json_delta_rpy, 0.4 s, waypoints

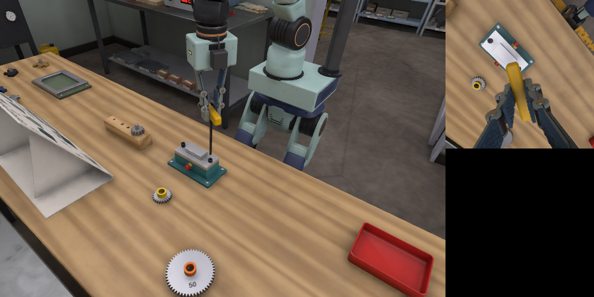R 497 47 218, 1 0 -100, -88 47 -1, 17. Base. Camera 964 439 596, -62 -47 -63, -62 78 3

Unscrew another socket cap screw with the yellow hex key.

{"arm": {"position": {"x": 1.4, "y": 0.7, "z": -14.4}, "rotation": {"roll": 0.0, "pitch": 0.0, "yaw": -0.1}, "grip": 0.00}, "base": {"forward": -0.1, "left": 0.1, "turn_left": 0.0}}
